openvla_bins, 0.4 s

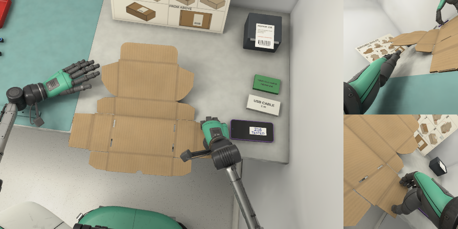R 113 82 1046, -2 35 94, -9 -93 34, 70, tips 14 5 124, 21 89 125, 4 89 126, -13 90 122, -28 90 109. L -311 -95 1135, 52 0 86, -71 57 42, 28, tips 55 -104 75, 26 -141 101, 5 -153 102, -18 -145 97, -39 -121 88. Base. Camera 1829, 3 -34 -94

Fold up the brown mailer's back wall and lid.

127 133 140 129 128 128 184 128 128 128 128 128 128 128 128 128 128 128 128 128 128 128 128 128 128 128 128 128 75 128 128 128 128 126 126 128 128 128 128 128 128 128 128 128 128 128 128
